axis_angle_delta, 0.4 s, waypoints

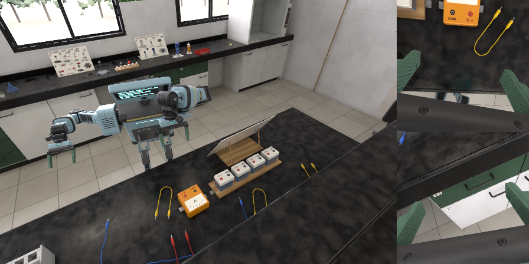R 317 -523 128, 83 0 -56, -1 -100 -1, 110. L 569 102 327, 26 2 -96, 9 -100 1, 110. Base. Camera 1285 11 956, -75 22 -63, 30 95 -3

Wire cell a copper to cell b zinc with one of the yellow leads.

right position: 0.0 0.1 0.0
left position: 0.0 0.1 0.0; rotation: -0.99 0.08 -0.10 0.1
base: 0.1 -3.4 -0.7
